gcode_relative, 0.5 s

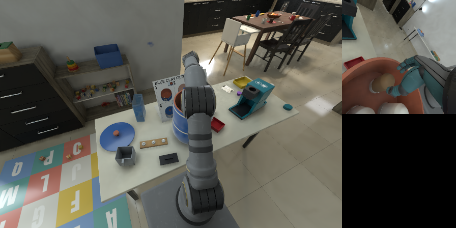R 414 -261 306, 0 0 -100, -89 -46 0, 53, tips 13 6 104, 18 72 105, 3 72 105. Base. Head -25 48. Camera 11 125 779, 61 -28 -74, -42 -91 0

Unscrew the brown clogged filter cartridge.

G91 G1 X0.2 Y0.1 Z-34.9 A-0.2 B-0.2 C-20.6 S53.2
